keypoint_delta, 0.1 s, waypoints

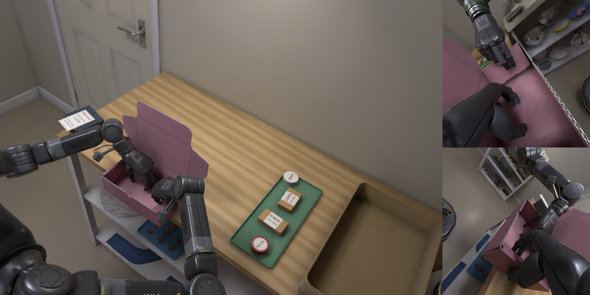R -87 978 709, 12 98 18, -83 0 55, 35, tips 15 23 124, 23 73 125, 6 72 124, -10 40 63, -21 39 57. L -196 1015 821, 1 100 1, -89 0 45, 44, tips 15 -17 124, 24 -76 126, 6 -77 126, -10 -40 66, -22 -39 59. Base. Camera 1893, 7 70 71, 100 -9 0

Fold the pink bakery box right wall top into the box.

R496509492510493516522495508t500504500i500495500m500498500r500501498l500501499 L500516500501499498493500502t499494500i500496501m500500501r500500500l500500500 B500500500
